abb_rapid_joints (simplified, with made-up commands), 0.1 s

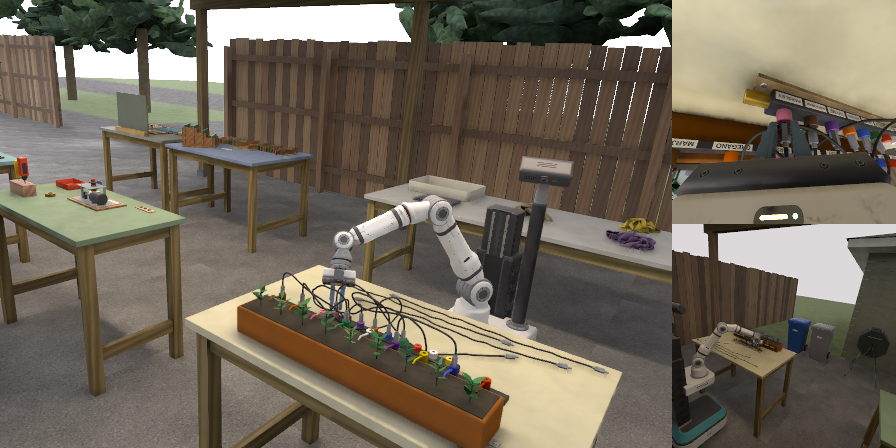R joints 30 28 84 42 57 -85, 676 -214 69, 51 35 -79, -56 83 0, 19. Torso joints 306. Base. Camera 1868 740 816, -74 -61 -29, -65 76 6
MoveAbsJ [30.2,28.4,84.1,41.9,56.7,-84.7], v10, fine, tool0;
g_MoveTo 18.6;
Set_torso [306.3];
Set_base [0.0,0.0,0.0];

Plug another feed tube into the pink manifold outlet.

MoveAbsJ [30.0,28.2,83.9,41.6,56.8,-84.3], v20, fine, tool0;
g_MoveTo 28.6;
